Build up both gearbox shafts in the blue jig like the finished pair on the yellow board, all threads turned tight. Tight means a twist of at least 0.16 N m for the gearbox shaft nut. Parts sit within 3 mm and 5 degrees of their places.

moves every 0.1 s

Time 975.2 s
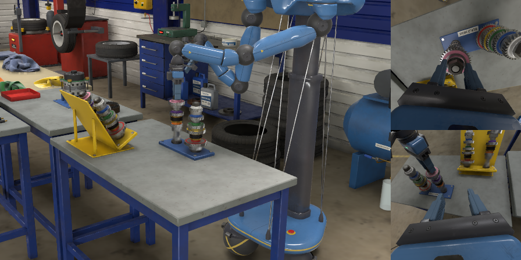C517 R480619900456559432416500554056e559643931 L477640840500600500530500405042e557588843

L500499500500449500500
L500500500501449500500
L500500500501449500500
L500500500500449500500
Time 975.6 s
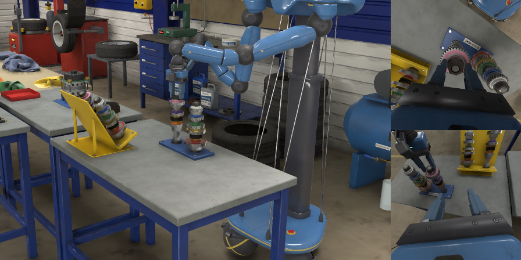C517 R480619900456559432416500554056e559643931 L477640840500600500588500453042e557588843

L500499500500449500500
L500499501500449500500
L501499500500449500500
L501500500500451500500
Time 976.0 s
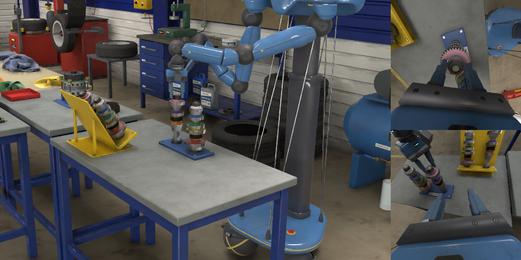C517 R480619900456559432416500554056e559643931 L477640840500600500596500527042e557588843

L500500500500459500500
L500500500500469500500
L500499500500483500500
hold
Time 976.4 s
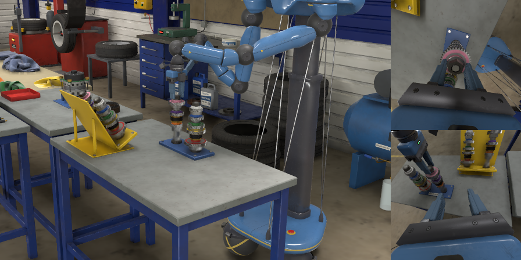C517 R480619900456559432416500554056e559643931 L477640840500600500574500567042e557588843

L500500500500499500500
L500500500500500500460
L500499500500500500460
L500499500500500500460
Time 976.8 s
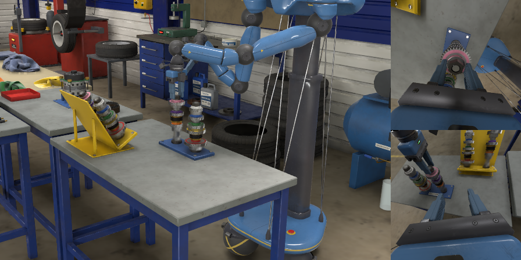C517 R480619900456559432416500554056e559643931 L477640840500600500573500569042e557587843

hold
L501500500500500500464
hold
L501500500500504500500
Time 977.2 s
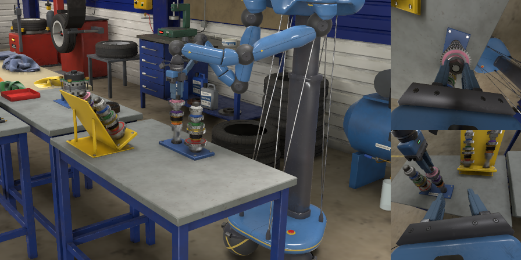C517 R479619900456559432416500554056e559643931 L477640840500600500573500569031e557588843

L501500500500522500500
L501500500500541500500
L501500500500549500500
L501500500500551500500
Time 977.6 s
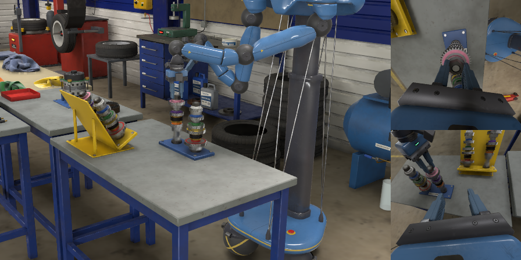C517 R479619900456559432416500554056e559643931 L477640840500600500597500525031e557588843

L501500500500551500500
L501500500500551500500
L501500500500551500500
L501500500500551500500
